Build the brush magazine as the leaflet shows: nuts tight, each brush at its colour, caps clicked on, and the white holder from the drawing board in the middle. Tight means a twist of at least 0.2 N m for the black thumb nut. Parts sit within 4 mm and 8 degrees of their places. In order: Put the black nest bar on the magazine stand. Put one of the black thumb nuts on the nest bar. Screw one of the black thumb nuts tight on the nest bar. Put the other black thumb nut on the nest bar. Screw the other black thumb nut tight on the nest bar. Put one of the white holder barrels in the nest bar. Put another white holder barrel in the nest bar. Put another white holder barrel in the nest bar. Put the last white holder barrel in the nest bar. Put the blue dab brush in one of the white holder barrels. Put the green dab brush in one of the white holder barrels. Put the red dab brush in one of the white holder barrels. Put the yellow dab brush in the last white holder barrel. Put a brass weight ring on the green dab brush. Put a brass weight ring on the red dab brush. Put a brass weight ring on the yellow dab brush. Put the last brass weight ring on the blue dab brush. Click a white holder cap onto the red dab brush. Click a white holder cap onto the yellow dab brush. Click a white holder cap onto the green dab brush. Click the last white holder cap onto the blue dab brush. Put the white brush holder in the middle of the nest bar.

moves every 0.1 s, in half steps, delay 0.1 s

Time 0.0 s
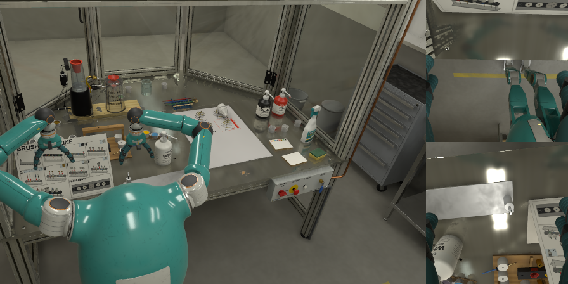C535 R441765578499600500407499463126t500425646i512574647m488574647e516719576 L358758550500600500593500537126t500575645i512426647m488426647e326719485

hold
Le501488496
Le503470491
Le505458488
Le506456487
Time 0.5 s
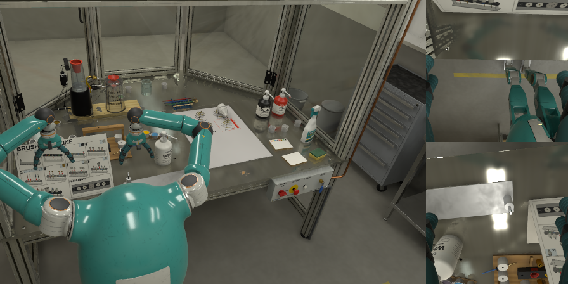C535 R441765578499600500407499463126t500425646i512574647m488574647e516719576 L358758550500600500593500537126t500575645i512426647m488426647e326713484

Le507458489
Le510456491
Le510460493
Le512460492
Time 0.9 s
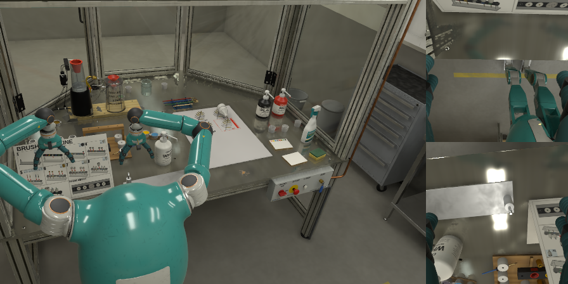C535 R441766578499600500407499463126t500425646i512574647m488574647e516720577 L358758550500600500593500537126t500575645i512426647m488426647e328704482

L502500499e515460493
Le515464495
Le517462495
Le520460496
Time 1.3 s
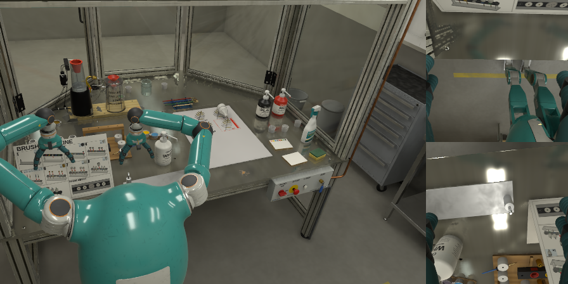C535 R441765578499600500407499463126t500425646i512574647m488574647e516719576 L358758550500600500593500537126t500575645i512426647m488426647e331696480

Le516468497
hold
hold
hold
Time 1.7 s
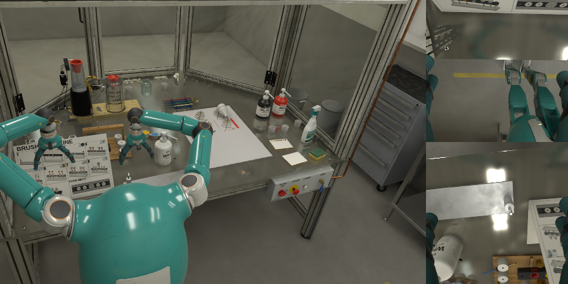C535 R441766578499600500407499463126t500425646i512574647m488574647e516719576 L358759550500600500593500537126t500575645i512426647m488426647e333692480

hold
hold
R512498498 L500498500500496500500t500492500i500508500m500508500
R525494494499498504500 L502498499499490503500t500488500i500512500m500512500
R549488489499496509500 L503498497500482506500t500489500i500511500m500511500
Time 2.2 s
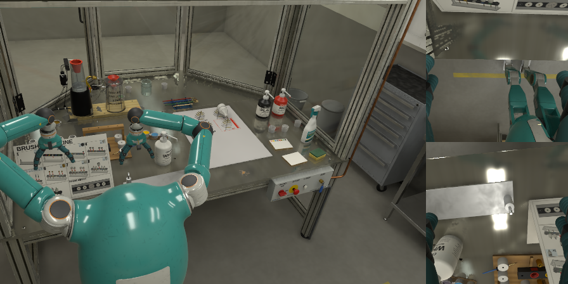C535 R443765577499600500407499463126t500425646i512574647m488574647e519719576 L358758550500600500592500539123t500571646i512430647m488430647e334691480

R573484485497496509500 L507498496499476509500t500491500i500511500m500511500
R591480484495494512500 L510496497499470511500t500493500i500511500m500511500
R603476480494492514500 L510496497500466513500t500494500i500511500m500511500
R607474479497492516500 L507496496502466514500t500494500i500511500m500511500
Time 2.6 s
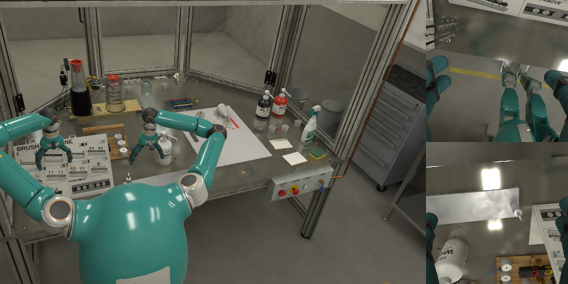C535 R459761574490599498409490459126t500425646i512574647m488574647e542719569 L359758549493600499582507556097t500559646i512445647m488445647e336689482

R606476477497494516500 L507496496502464514500t500494500i500504500m500504500e517480507
R606476477496494514500 L507496496504464513500t500493500i500504500m500504500e519478508
R607474479496492514500 L509496495504466513500t500492500i500504500m500504500
R605476479496492514500 L509498495504466513500t500499500
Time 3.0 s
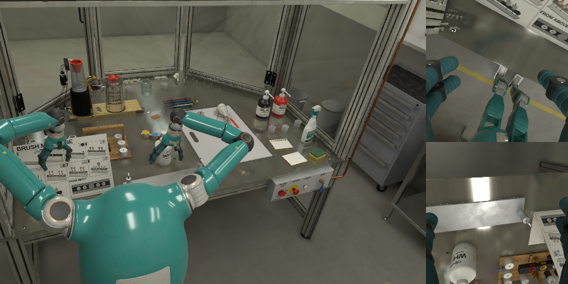C535 R482756569479598495413479455126t500425646i512574647m488574647e568714548 L360757548483599498563512576083t500552646i512452647m488452647e339685483

R605474479497494516500 L507496496506464513500t500489499i500513499m500513499
R606474477497494516500 L505496496506464513500t500498500i500501500m500501500
R604474477497494516500e532446357 L504496499506466513500t500499500i500499500m500499500
R595478480498494513500 L495496506509466508500t500502500i500495500m500495500
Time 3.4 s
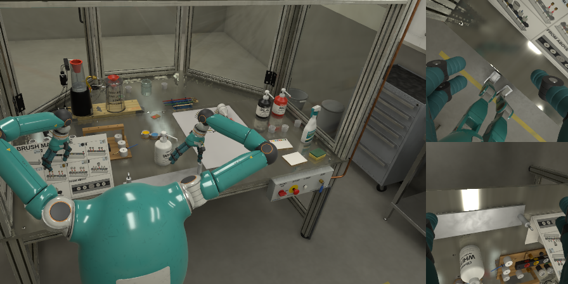C535 R505750564467594492419468451126t500425646i512574647m488574647e581701516 L362756548474597497539514591069t500545646i512459647m488459647e343682486

R581482485499494511500 L486496515509466501500
R558488490498494507500 L475496527510466497500
R534492493499496504500 L467496534510464493500
R516496497 L460496538510464491500e499508509
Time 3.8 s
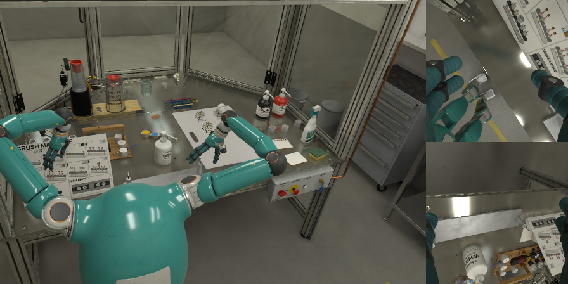C535 R520747561460591489424461448126t500425646i512574647m488574647e582698502 L358755552475597497514507599074t500546646i512455647m488455647e343683487

L458494541509466489500e501506510
L458494541509466489500e500510515
L458496541507464489500e497518518
L458494541507464489500e498520521
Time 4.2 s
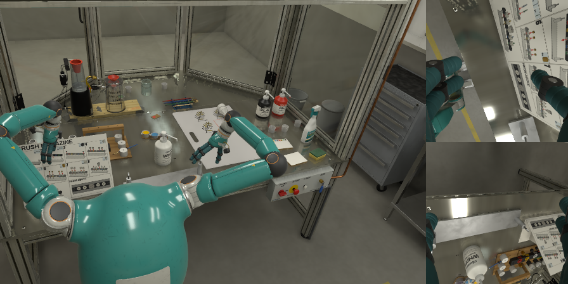C535 R522746561460591489424461448126t500425646i512574647m488574647e582698502 L349754560484599497487501599074t500546646i512455647m488455647e343685490

L458496539507466489500e501518523
L460494538505466490500
L460496540503464489500
L463496537503468491500
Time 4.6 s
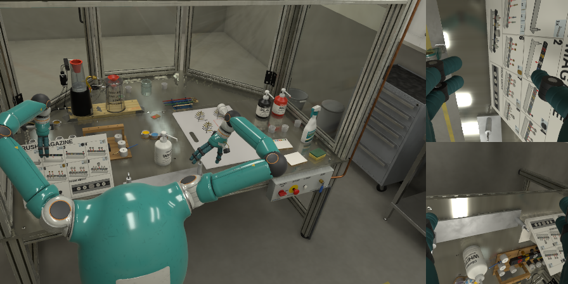C535 R522746561460591489424461448126t500425646i512574647m488574647e582698502 L340753569493600498461499592074t500546646i512455647m488455647e344690497

L468496531504472492500
L478496522503480495500
L487500512501488496500
L495500506
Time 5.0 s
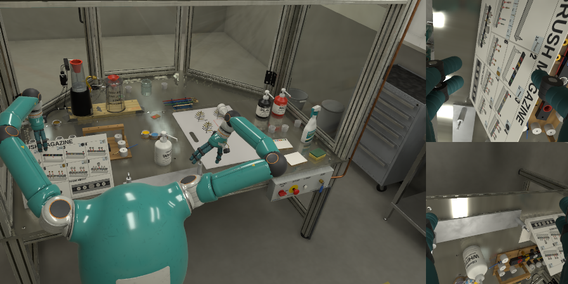C535 R522746561460591489424461448126t500425646i512574647m488574647e582698502 L334752575499600499445501583074t500546646i512455647m488455647e346694502

hold
hold
B503500498
B512500493
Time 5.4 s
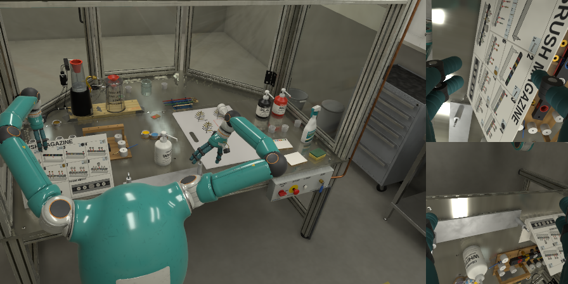C535 R522746561460591490424461448126t500425646i512574647m488574647e581698502 L334752575500600499444501583074t500546646i512455647m488455647e346694502

B526501487
B539501480
B550501474
L496504508 B557501470
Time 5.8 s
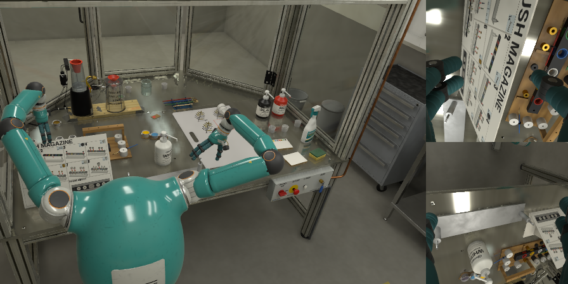C535 R521746569460591492422461452126t500425646i512574647m488574647e579698506 L334752592499600499448500585074t500546646i512455647m488455647e343694515

B561501468
B561500468
B558500469
B553500472
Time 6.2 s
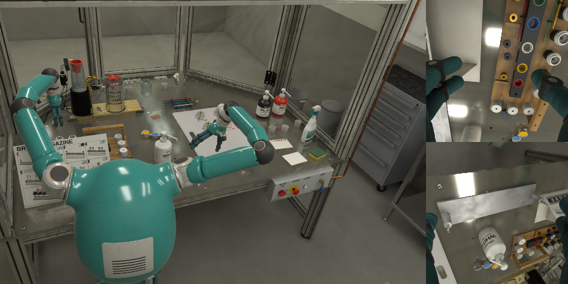C535 R521746590459591496417461460126t500425646i512574647m488574647e571698522 L337752633499600499458501591074t500546646i512455647m488455647e338694559

B544501476
B533501482
B520500489
B508500496
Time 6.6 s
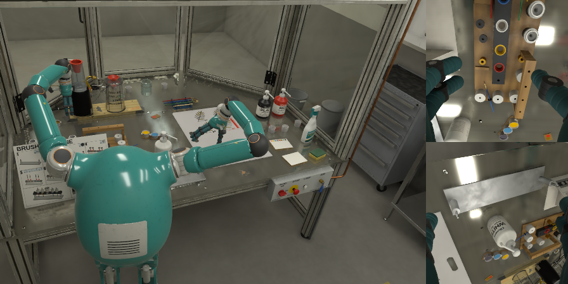C535 R522746601459591498415461465126t500425646i512574647m488574647e568698530 L341752654499600499463501593074t500546646i512455647m488455647e338694580

hold
hold
hold
hold
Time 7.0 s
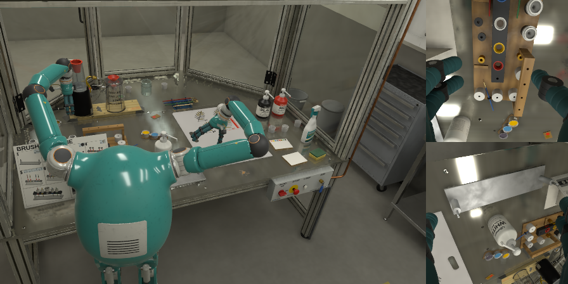C535 R522746600459591498415461465126t500425646i512574647m488574647e568698529 L341752653499600499463501593074t500546646i512455647m488455647e338694579

hold
hold
hold
hold
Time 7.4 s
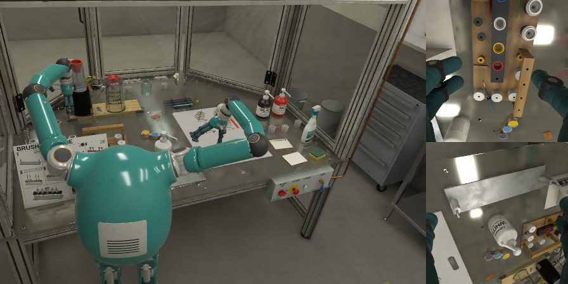C535 R522746600459591498415461465126t500425646i512574647m488574647e568698530 L342752654499600499463501593074t500546646i512455647m488455647e338694580

hold
L498516501
L496534499
L493560498
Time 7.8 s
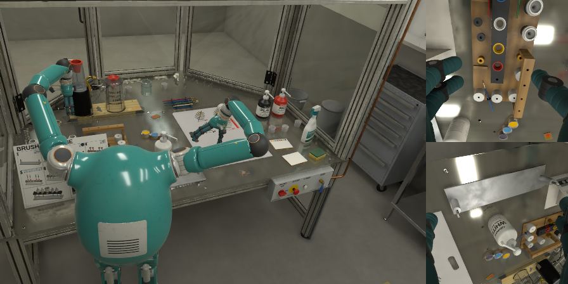C535 R522746600459591498415461465126t500425646i512574647m488574647e568698530 L341756654499600499463501593074t500546646i512455647m488455647e337695580

L491584499
L489600497
L489604497
L487606500
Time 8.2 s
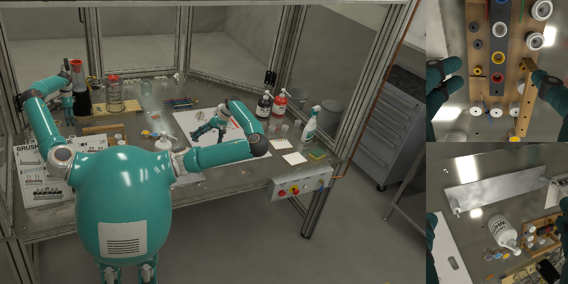C535 R522746600459591498415461465126t500425646i512574647m488574647e568698530 L339776653499600499463501593074t500546646i512455647m488455647e333703581

L489606499502498499500
L489606497e495544512
L489606497e500546515
L489604499501500502500
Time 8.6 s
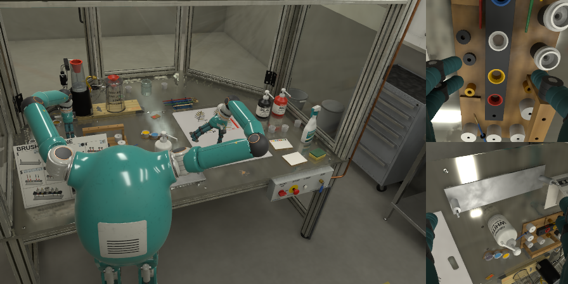C535 R522746600459591498415461465126t500425646i512574647m488574647e568698530 L336799653499600499462500593074t500546646i512455647m488455647e332714584

L489602499
L491586499
L496570499
L497554499
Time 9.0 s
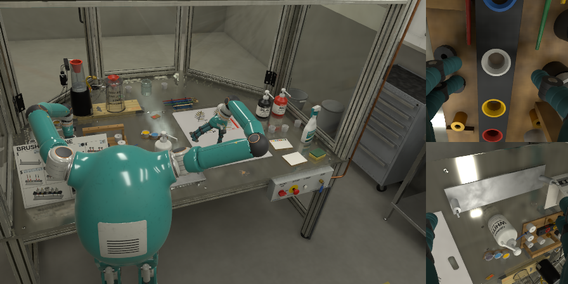C535 R522746600459591498415461465126t500425646i512574647m488574647e568698530 L334819653498600499462500593074t500546646i512455647m488455647e333725587

L500540500
L498526501
L500514500t500496500i500504500m500504500
L500506500t500488500i500512500m500512500
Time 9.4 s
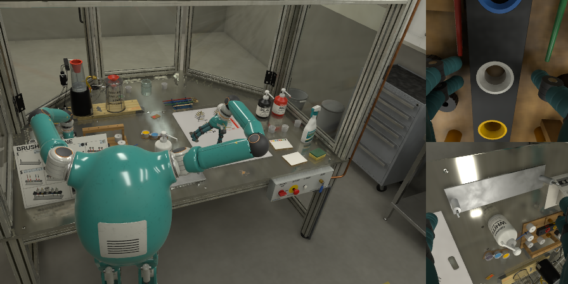C535 R522746600459591498415461465126t500425646i512574647m488574647e568698530 L334825653498600499462500593073t500546646i512456647m488456647e334730588

L500502500i500512500m500512500
L500502500t500488500i500512500m500512500
Lt500492500
Lt500492498i500506499m500506499
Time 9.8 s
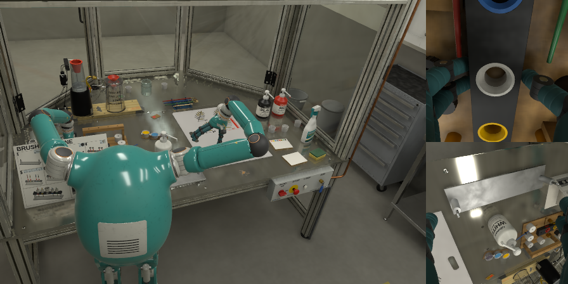C535 R522746600459591498415461465126t500425646i512574647m488574647e568698530 L334826652498600499462500593048t500532646i512467647m488467647e334730588

Lt500483495i500514497m500514497
Lt500472489i500523493m500523493
L501492502t500471488i500525493m500525493
L501480502t500468487i500528492m500528492
L501458502i500527492m500527492
